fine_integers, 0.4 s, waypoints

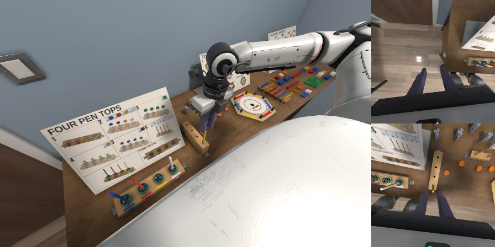R 334 -280 177, 0 0 -100, 2 -100 0, 28. L 340 410 308, 0 0 -100, 20 -98 0, 44. Base. Head -34 51. Camera 133 -43 568, 52 -36 -77, -56 -83 0
33414,-28017,17723,-31400,-265,6,2763,33983,40991,30774,-31243,-3160,-20,4359,0,0,0,-5996,8835

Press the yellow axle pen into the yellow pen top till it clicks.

33496,-28084,12250,-31402,-264,5,2763,33960,40986,30795,-31244,-3160,-22,4359,-1,2,-1,-5981,8838
